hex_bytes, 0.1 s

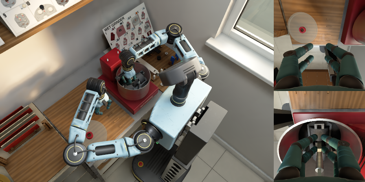R -43 1103 748, 1 100 0, -72 1 69, 7, tips 19 -12 131, 19 12 131, -19 12 132, -19 -12 131. L -177 1033 523, 0 100 0, 70 0 72, 31, tips 19 24 131, 19 -23 131, -19 -23 131, -19 23 131. Base. Camera 1311, 1 85 52, 100 -1 0

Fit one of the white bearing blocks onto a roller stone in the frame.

803801828800800800F08800800800800800800800800800800800800800800800800800800B9B800800800800800800800800800800800800800800800
